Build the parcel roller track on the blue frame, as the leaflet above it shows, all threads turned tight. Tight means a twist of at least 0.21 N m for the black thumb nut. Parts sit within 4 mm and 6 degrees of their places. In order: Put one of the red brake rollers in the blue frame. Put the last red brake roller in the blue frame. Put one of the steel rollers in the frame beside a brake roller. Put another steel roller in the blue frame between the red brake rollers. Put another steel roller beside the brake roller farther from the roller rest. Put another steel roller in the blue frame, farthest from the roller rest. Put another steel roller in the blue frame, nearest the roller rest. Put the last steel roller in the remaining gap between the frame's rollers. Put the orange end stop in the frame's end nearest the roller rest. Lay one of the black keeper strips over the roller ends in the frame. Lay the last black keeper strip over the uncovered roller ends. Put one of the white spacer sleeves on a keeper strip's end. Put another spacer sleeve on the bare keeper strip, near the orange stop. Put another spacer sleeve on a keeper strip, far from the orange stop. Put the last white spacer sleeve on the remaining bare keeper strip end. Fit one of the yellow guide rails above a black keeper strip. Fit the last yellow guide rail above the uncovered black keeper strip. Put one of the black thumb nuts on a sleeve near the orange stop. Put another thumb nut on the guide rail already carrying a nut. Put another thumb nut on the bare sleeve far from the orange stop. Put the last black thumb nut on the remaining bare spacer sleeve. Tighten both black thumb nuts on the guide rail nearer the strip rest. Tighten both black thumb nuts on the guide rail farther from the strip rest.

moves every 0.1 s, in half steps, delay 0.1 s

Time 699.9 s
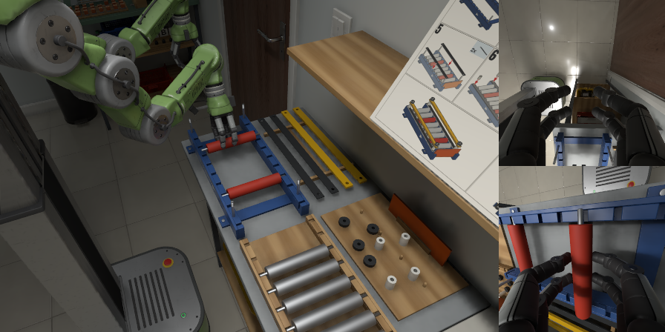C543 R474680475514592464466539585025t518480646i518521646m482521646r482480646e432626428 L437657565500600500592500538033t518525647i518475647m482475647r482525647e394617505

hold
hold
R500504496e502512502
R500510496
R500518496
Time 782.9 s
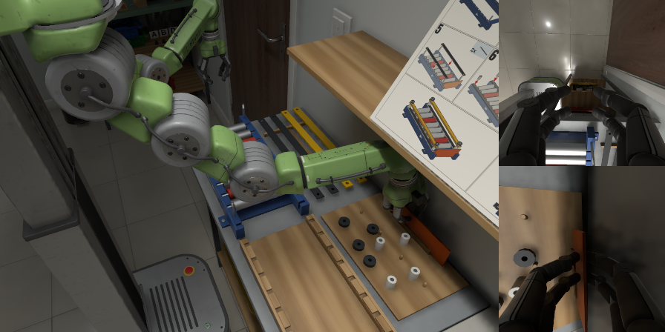C543 R592683400532594513587465536003t518491647i518510647m482510648r482491647e495627383 L462667554500600500593500538033t518525647i518475647m482475647r482525647e419629495

R498498498t500505497i500493496m500492496r500507496
Rt500509496i500487494m500487494r500512494
Rt500511495i500485493m500485493r500515493
hold
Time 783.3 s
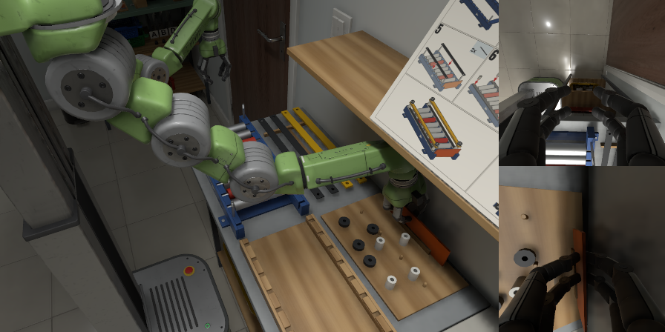C543 R592683400532594513587466536001t518492646i518508646m482509647r482492646e495627383 L462667554500600500593500538033t518525647i518475647m482475647r482525647e419629495

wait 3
R498494500
R498490500
R498484498
R496478496
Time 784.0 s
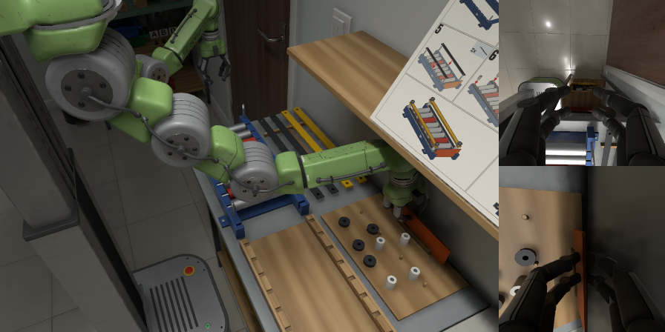C543 R592681400532594513587465536001t518492646i518508646m482509647r482492646e495627383 L462667554500600500593500538033t518525647i518475647m482475647r482525647e419629495

R494476497
R494480499
R488484497500500498500
R475486494503500494500
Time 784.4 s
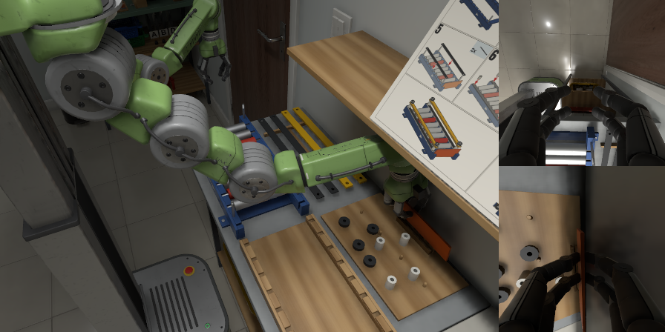C543 R590677400533594513587465536000t518492646i518508646m482508646r482492646e493628383 L462667554500600500593500538033t518525647i518475647m482475647r482525647e419629495

R459484492505500487500
R443484489504498484500
R431484488501490484500
R421488491495482488500
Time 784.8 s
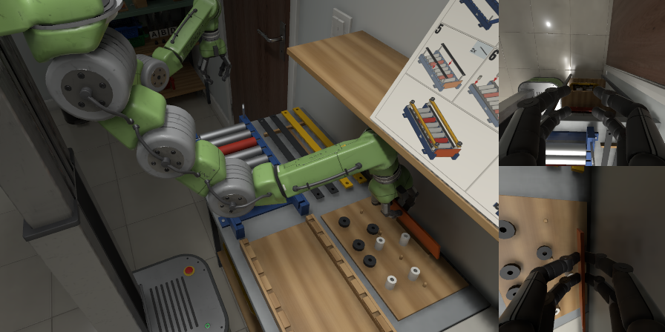C543 R579674398542589517581455537000t518492646i518508646m482508646r482492646e478639381 L462667554500600500593500538033t518525647i518475647m482475647r482525647e419629495

R419490493487474495500
R419494493484468498500
R423494495484466499500
R427494497484466501500
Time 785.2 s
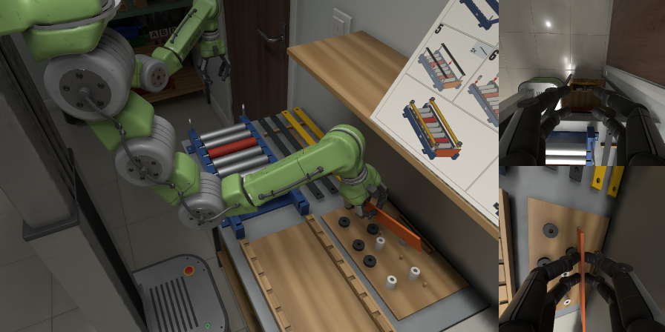C543 R562672397542589517569457558000t518492646i518508646m482508646r482492646e464645379 L462667554500600500593500538033t518525647i518475647m482475647r482525647e419629495

R436492500484466503500
R442490503484466505500
R446490507485466507500
R448490507485466507500
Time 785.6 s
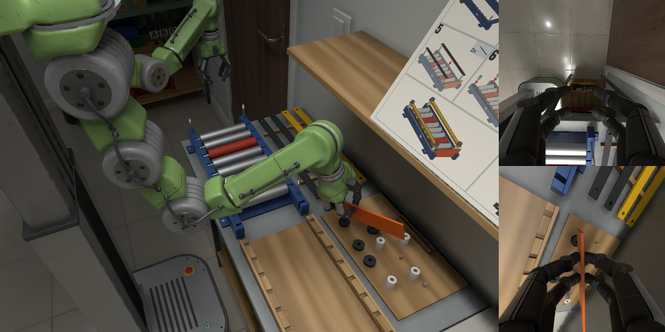C543 R548670397535592516553467578000t518492646i518508646m482508646r482492646e458646379 L462667554500600500593500538033t518525647i518475647m482475647r482525647e419629495

R448490507485466507500
R448490507485466507500
R448488507485466507500
R448490507485466507500
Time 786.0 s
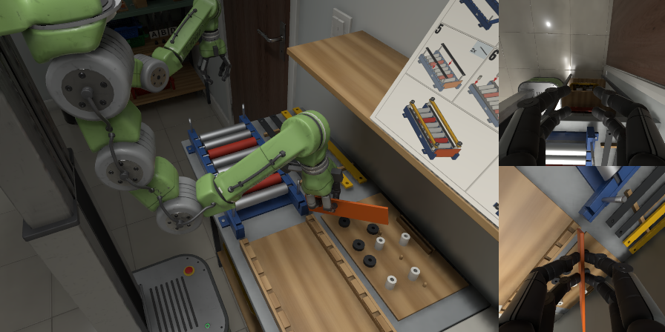C543 R537668399527595513532478592000t518492646i518508646m482508646r482492646e454646380 L462667554500600500593500538033t518525647i518475647m482475647r482525647e419629495

R448490507485466507500
R446490507485466507500
R444494507487464509500
R440498506491464511500
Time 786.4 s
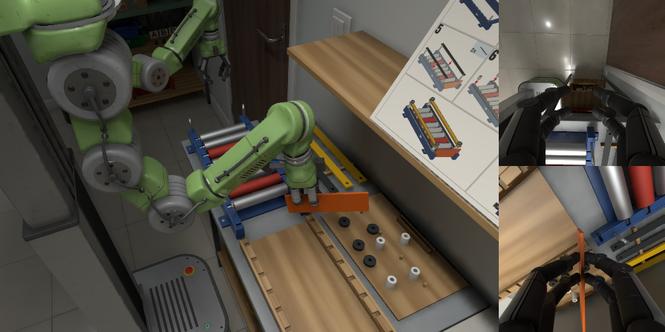C543 R525666400519598508508490599000t518492646i518508646m482508646r482492646e449645380 L462667554500600500593500538033t518525647i518475647m482475647r482525647e419629495

R436500504493466513500
R434502502493466515500i500487495r500515493
R432502502495466514500
R434502502495466513500
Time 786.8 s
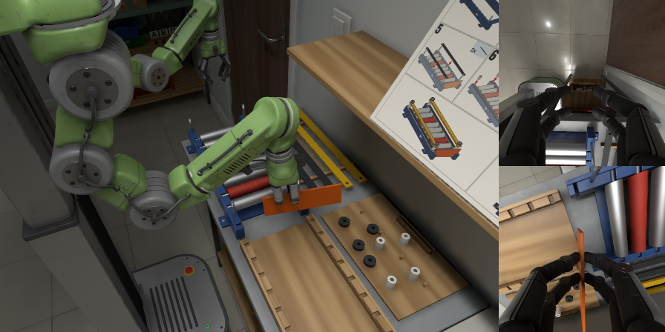C543 R510666401507600507483494598000t518492646i518508646m482508646r482492646e439638378 L462667554500600500593500538033t518525647i518475647m482475647r482525647e419629495

R438504502495468511500
R442510501497472510500
R454512500499482506500
R470514499498492502500
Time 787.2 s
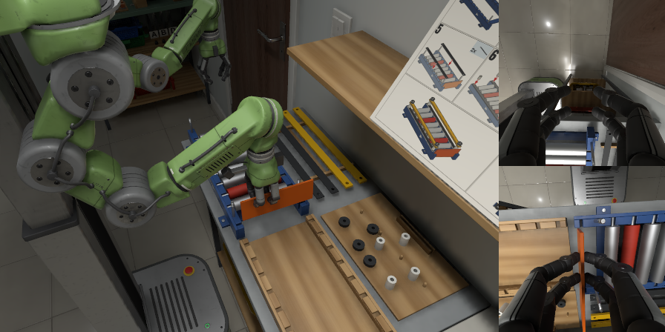C543 R498668402499600505463495593000t518492646i518508646m482508646r482492646e431634375 L462667554500600500593500538033t518525647i518475647m482475647r482525647e419629495

R484510498
R492504499500500502500
R498500498
Re487468495
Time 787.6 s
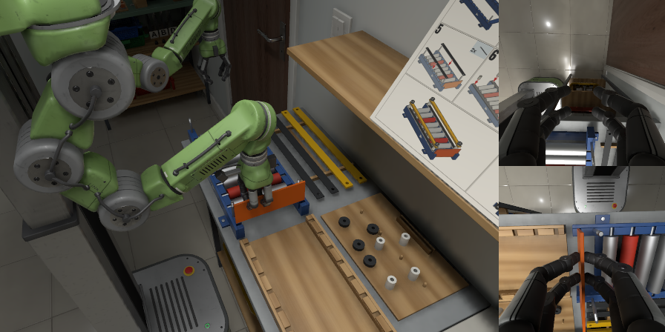C543 R496670402498600504463495593000t518492646i518508646m482508646r482492646e429635374 L462667554500600500593500538033t518525647i518475647m482475647r482525647e419629495

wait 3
R498500498
R500500498
R500500498
hold
hold
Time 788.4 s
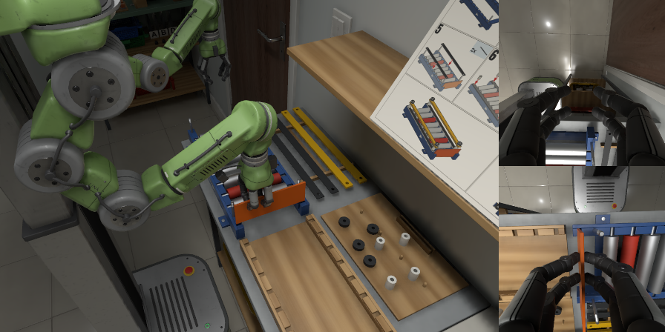C543 R496670402498600504463495593000t518492646i518508646m482508646r482492646e429635374 L462667554500600500593500538033t518525647i518475647m482475647r482525647e419629495

hold
R500500498502500500500
R500500498504500500500
R502500498508500501500
R502502498510500501500e498500502
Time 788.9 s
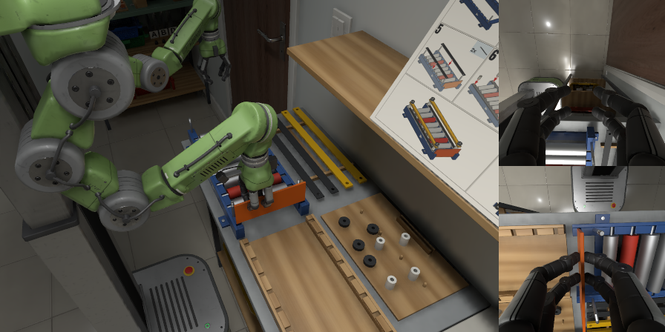C543 R496670402498600507463492592000t518492646i518508646m482508646r482492646e429636374 L462667554500600500593500538033t518525647i518475647m482475647r482525647e419629495

R500506498
R500510498502500500500
R500512498502500500500e498504500
R498514498e496500498
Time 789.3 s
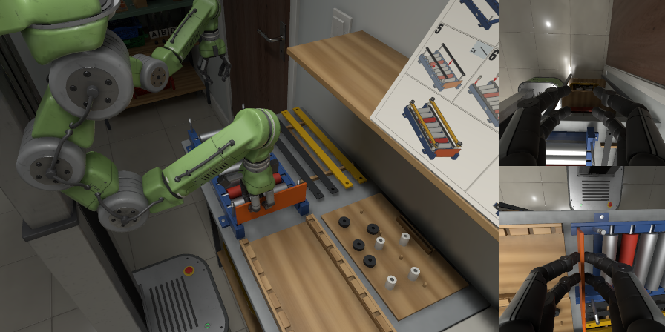C543 R497672402497599510463489592000t518492646i518508646m482508646r482492646e429636375 L462667554500600500593500538033t518525647i518475647m482475647r482525647e419629495

R498512498e496500498
R498508498e498500498
R498504498e498500500
Re502500500
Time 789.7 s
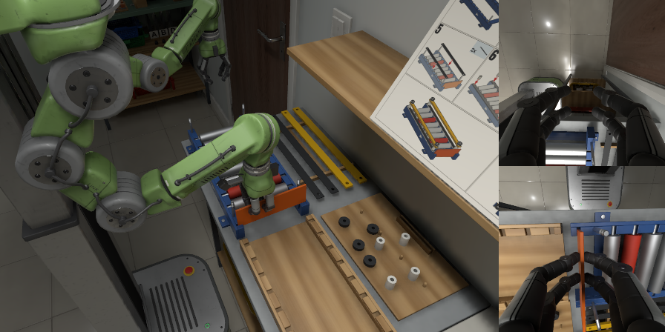C543 R496674402498599511463489592000t518492646i518508646m482508646r482492646e428636374 L462667554500600500593500538033t518525647i518475647m482475647r482525647e419629495

hold
hold
R498494498
R498488498e502484500 Le500502500
R500480498
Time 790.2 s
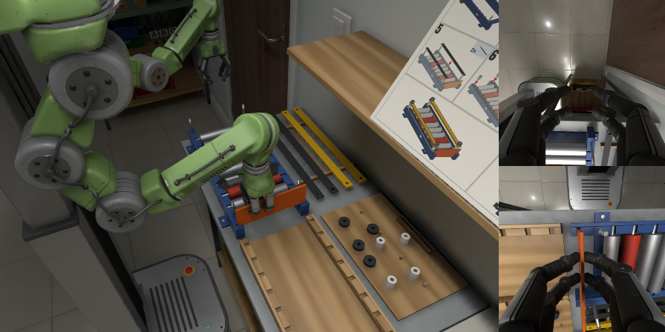C543 R496673402498599511463489592000t518492646i518508646m482508646r482492646e428635374 L462667554500600500593500538033t518525647i518475647m482475647r482525647e419629495

R500474500
R498478500
R498484498
R498492498i500487494m500488495
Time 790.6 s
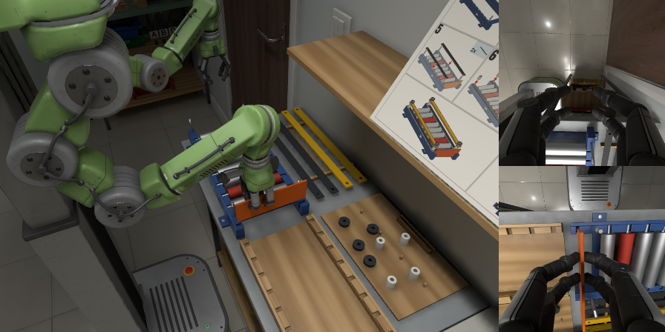C543 R496669402497599511463489592000t518492646i518508646m482508646r482492646e428632374 L462667554500600500593500538033t518525647i518475647m482475647r482525647e419629495

R500496498
hold
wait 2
R498500498
R498504498
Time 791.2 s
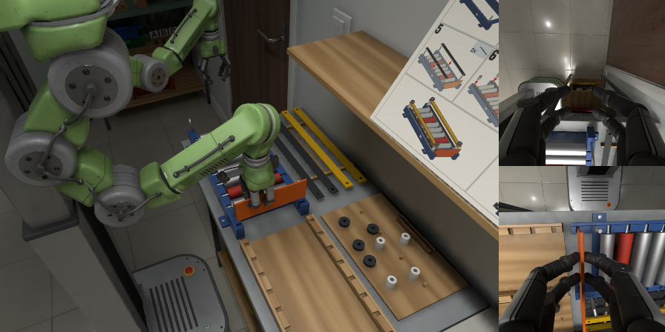C543 R496669402497599511463489592000t518492646i518508646m482508646r482492646e428632374 L462667554500600500593500538033t518525647i518475647m482475647r482525647e419629495

R500510498498500502500
R500512498
R500512498
R498512498
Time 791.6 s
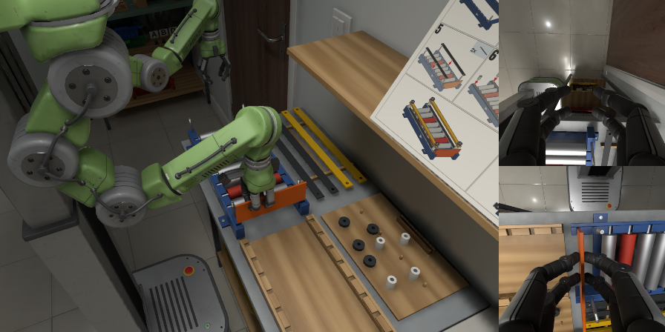C543 R497671402496599510463490592000t518492646i518508646m482508646r482492646e429633375 L462667554500600500593500538033t518525647i518475647m482475647r482525647e419629495

R498514498
R498514498
R498510498
R498506498
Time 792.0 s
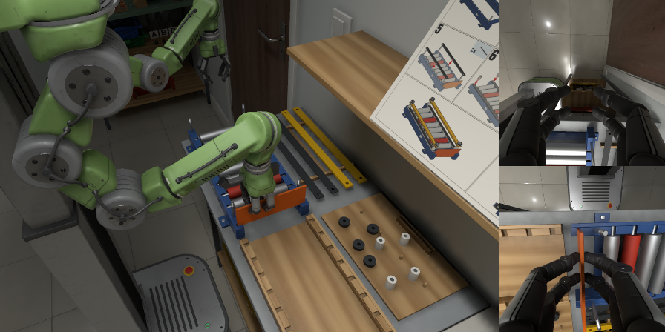C543 R496674402496599510463490592000t518492646i518508646m482508646r482492646e428635374 L462667554500600500593500538033t518525647i518475647m482475647r482525647e419629495

R500502498
hold
R498500498
hold
hold
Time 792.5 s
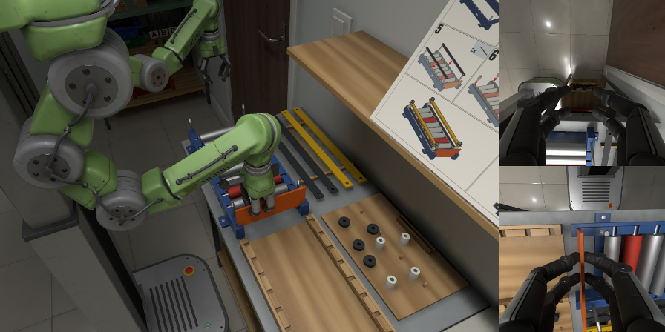C543 R496675402496599510463490592000t518492646i518508646m482508646r482492646e428635374 L462667554500600500593500538033t518525647i518475647m482475647r482525647e419629495

R500504498
R500510498
R500516498
R498522498
R498518498
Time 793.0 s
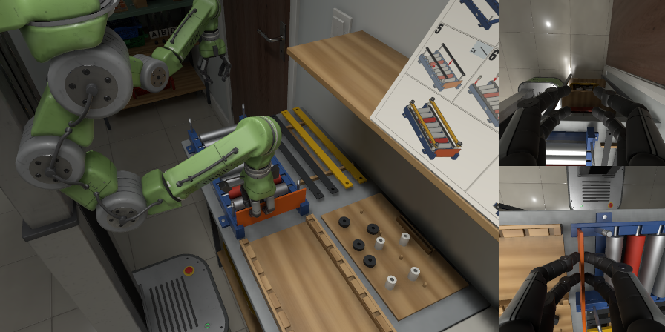C543 R497678402496599510463490592000t518492646i518508646m482508646r482492646e428637374 L462667554500600500593500538033t518525647i518475647m482475647r482525647e419629495

R498512498
R498506498
hold
hold
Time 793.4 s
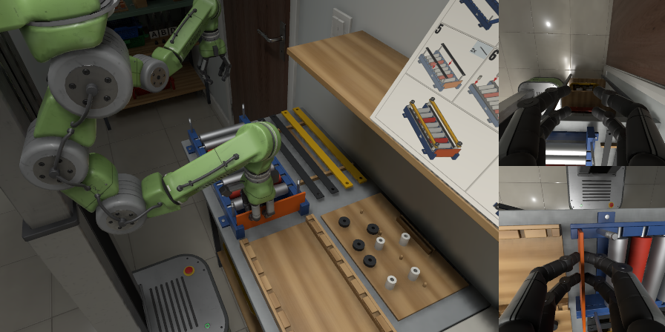C543 R496680402496599510463490592000t518492646i518508646m482508646r482492646e427638374 L462667554500600500593500538033t518525647i518476647m482476647r482524647e419629495

R500502498t500508496i500491496m500491496r500511495 Li500502500m500502500r500498500
Rt500503499i500497499m500497499r500504499 Lt500499500i500501500m500501500r500499500
Rt500499500i500501500m500501500r500499500
Rt500498500i500501500m500501500r500499500
Rt500498500i500501500m500501500r500498500
Rt500498500i500502500m500502500r500498500
Rt500495500i500506500m500506500r500494500
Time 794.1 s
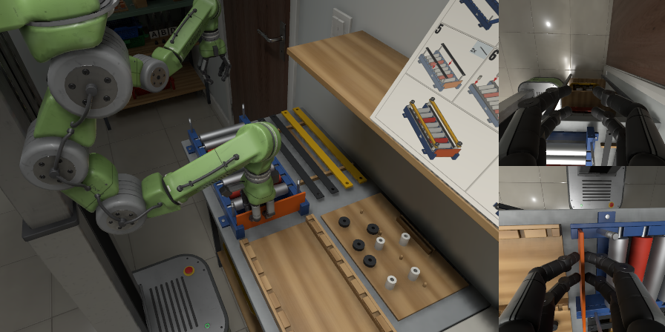C543 R497680402496599510463490592005t518489646i518510647m482510647r482490647e427638374 L462667554500600500593500538031t518524646i518477647m482476647r482524647e419629495

Rt500489500i500511500m500511500r500489500
Rt500489500i500511500m500511500r500488500
Ri500508500m500508500
hold
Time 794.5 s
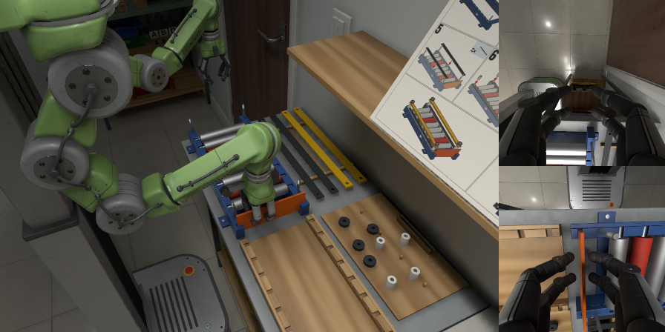C543 R497680402496599510463490592026t518478646i518521647m482521647r482479646e427638374 L462667554500600500593500538031t518524646i518477647m482476647r482524647e419629495

hold
R498496498 L500498498
R498486498 L504500496
R500474500500498500500 L511502491
